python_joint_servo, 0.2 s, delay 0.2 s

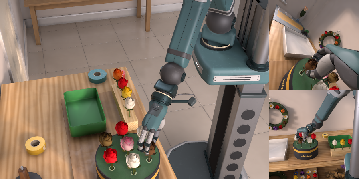R joints -56 32 113 -18 0, 385 517 175, 15 23 -96, 53 80 27, 36, tips 15 19 124, 21 71 125, 4 68 125. Torso joints 720. Camera 475 1216 947, -5 -79 -62, -100 5 1
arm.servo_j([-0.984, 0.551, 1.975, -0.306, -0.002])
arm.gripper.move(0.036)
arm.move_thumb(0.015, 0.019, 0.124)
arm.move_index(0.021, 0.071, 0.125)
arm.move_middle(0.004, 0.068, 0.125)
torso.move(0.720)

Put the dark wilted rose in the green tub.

arm.servo_j([-0.981, 0.409, 1.957, -0.146, -0.004])
arm.gripper.move(0.021)
arm.move_thumb(0.015, 0.023, 0.123)
arm.move_index(0.021, 0.069, 0.125)
arm.move_middle(0.004, 0.067, 0.125)
